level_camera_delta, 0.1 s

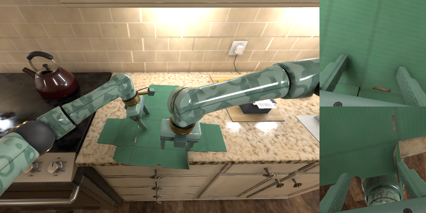R 55 432 230, -4 100 2, 100 4 -6, 76. L -65 495 400, 35 94 -2, -7 0 -100, 80. Base. Head 0 46. Camera 512, 0 71 70, 100 0 0

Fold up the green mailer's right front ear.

R495532503500500504471 L500510500500499501501 B500500500
